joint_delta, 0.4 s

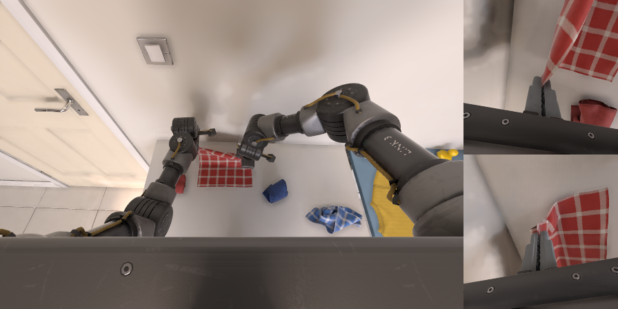R joints 70 3 -124 72 -43 -28 72, 541 -61 857, 34 2 -94, -94 5 -34, 2. L joints 21 -6 -14 72 18 -80 -95, 583 154 869, 23 -1 -97, -97 4 -23, 2. Torso joints 939. Base. Head 0 60. Camera 117 0 1618, 50 0 -87, 0 -100 0

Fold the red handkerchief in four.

R475475496390521569444498 L551483532370472567507503
